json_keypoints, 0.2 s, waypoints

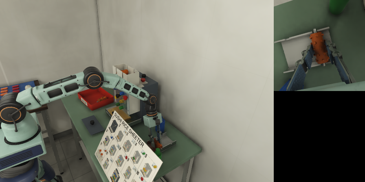R 672 -210 44, 0 -29 -96, -100 0 0, 37. Base. Camera 133 -830 841, 48 74 -48, 84 -54 0
{"arm": {"points": [671.8, -175.5, 158.5, 700.6, -210.4, 43.8, 643.5, -210.3, 43.6]}, "base": [0.0, 0.0, 0.000]}

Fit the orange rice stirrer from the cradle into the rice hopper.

{"arm": {"points": [671.8, -175.6, 161.6, 682.4, -210.4, 46.7, 661.7, -210.3, 46.7]}}
